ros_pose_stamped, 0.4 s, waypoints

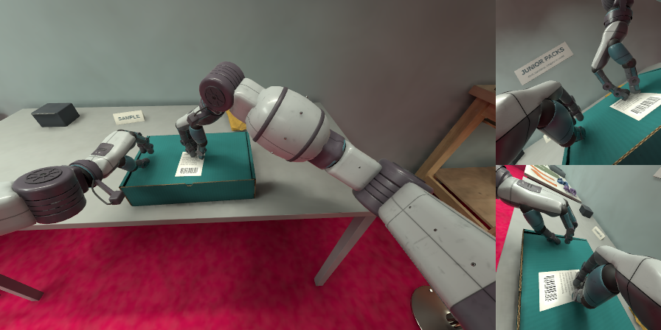R 741 108 110, -1 -1 -100, 65 76 -2, 6, tips 22 46 154, 30 75 156, 6 70 155. L 733 265 115, 64 -14 -76, -74 16 -65, 13, tips 22 -42 153, 30 -75 154, 6 -75 155. Base. Head -5 42. Camera 245 -8 491, 74 -7 -67, -9 -100 0
right_pose: {position: {x: 0.7413, y: 0.1077, z: 0.1096}, orientation: {x: -0.349, y: -0.937, z: 0.006, w: 0.004}}
right_gripper: {position: 0.0056}
right_thumb: {thumb_x: 0.0216, thumb_y: 0.0463, thumb_z: 0.1535}
right_index: {index_x: 0.0297, index_y: 0.0747, index_z: 0.1561}
right_middle: {middle_x: 0.0056, middle_y: 0.0700, middle_z: 0.1548}
left_pose: {position: {x: 0.7326, y: 0.2645, z: 0.1154}, orientation: {x: -0.589, y: 0.730, z: -0.270, w: 0.218}}
left_gripper: {position: 0.0125}
left_thumb: {thumb_x: 0.0217, thumb_y: -0.0423, thumb_z: 0.1530}
left_index: {index_x: 0.0302, index_y: -0.0752, index_z: 0.1542}
left_middle: {middle_x: 0.0062, middle_y: -0.0753, middle_z: 0.1547}
base: {forward: 0.0000, left: 0.0000, turn_left: 0.000}
head: {pan: -0.089, tilt: 0.734}

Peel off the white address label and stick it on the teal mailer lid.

right_pose: {position: {x: 0.7217, y: 0.1052, z: 0.1027}, orientation: {x: -0.348, y: -0.937, z: 0.014, w: 0.006}}
right_gripper: {position: 0.0025}
right_thumb: {thumb_x: 0.0217, thumb_y: 0.0463, thumb_z: 0.1535}
right_index: {index_x: 0.0294, index_y: 0.0673, index_z: 0.1536}
left_pose: {position: {x: 0.7336, y: 0.2655, z: 0.1084}, orientation: {x: -0.590, y: 0.731, z: -0.267, w: 0.216}}
left_gripper: {position: 0.0350}
left_thumb: {thumb_x: 0.0196, thumb_y: -0.0193, thumb_z: 0.1560}
left_middle: {middle_x: 0.0062, middle_y: -0.0752, middle_z: 0.1546}
base: {forward: 0.0001, left: 0.0002, turn_left: 0.000}
head: {pan: -0.090, tilt: 0.732}
